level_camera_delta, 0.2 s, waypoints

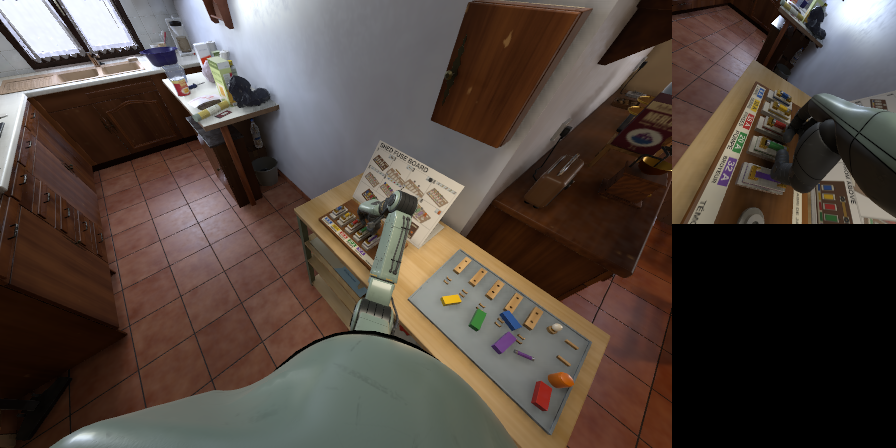R 125 701 582, 0 100 0, -46 0 89, 7, tips 23 36 129, 24 71 130, 8 54 76, -13 51 68. Base. Camera 1614, 0 76 65, 100 0 0

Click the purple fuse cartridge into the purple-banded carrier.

R532490469499509500499t500502500i499503500m500500507r500499506 B500500500
